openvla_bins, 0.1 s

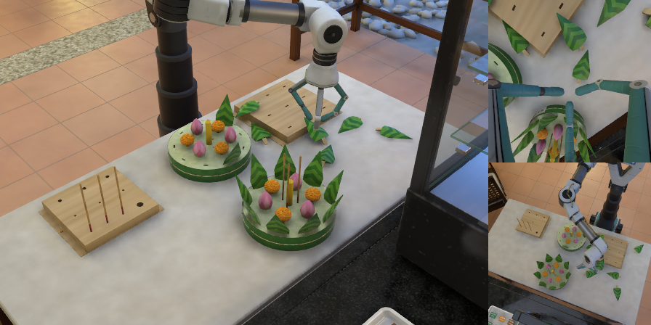R 190 -91 1636, -4 80 60, 80 39 -46, 23, tips 0 -18 168, 16 9 168, -15 9 168. Base. Camera 1056, -1 -78 -62

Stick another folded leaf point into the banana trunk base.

131 145 132 129 137 132 34 128 128 128 128 128 128 128 128 128 128 128 128
